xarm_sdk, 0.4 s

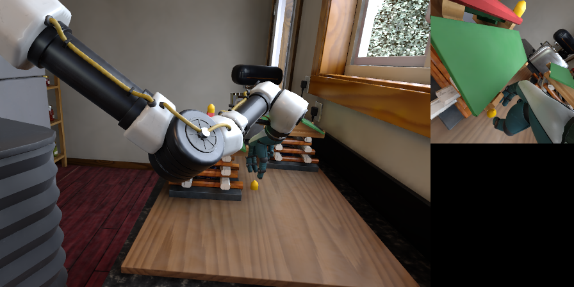R 501 -455 71, 0 0 -100, 78 62 -1, 31, tips 15 24 125, 24 70 125, 7 70 125, -10 41 66, -21 39 60. Base. Camera -252 -615 366, 89 35 -28, 38 -92 6
arm.set_servo_cartesian([500.8, -455.5, 71.2, -179.7, 0.1, 128.4])
arm.set_gripper_position(276)
arm.move_thumb(14.7, 23.7, 124.7)
arm.move_index(23.8, 69.8, 125.2)
arm.move_middle(6.6, 69.9, 125.2)
arm.move_ring(-10.3, 40.5, 66.2)
arm.move_little(-21.3, 38.9, 59.7)
base.move(0.0, 0.0, 0.0)

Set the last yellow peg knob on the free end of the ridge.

arm.set_servo_cartesian([502.5, -453.6, 44.7, -180.0, -0.3, 127.9])
arm.set_gripper_position(280)
arm.move_thumb(14.8, 23.7, 124.7)
arm.move_middle(6.6, 69.9, 125.3)
arm.move_ring(-10.3, 40.5, 65.8)
arm.move_little(-20.9, 39.2, 59.6)
base.move(0.1, 0.0, 0.0)
